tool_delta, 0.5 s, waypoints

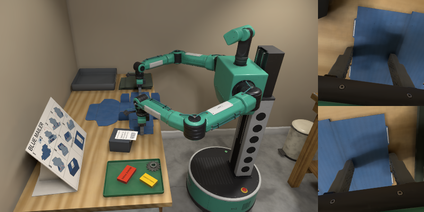R -130 866 1627, 1 100 -6, -9 6 99, 61. L -85 865 1146, -1 100 7, -9 -7 99, 61. Base. Camera 880, 1 52 86, 100 -2 0

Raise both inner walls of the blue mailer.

R499478461501500500499 L500519461499500500499 B500500500
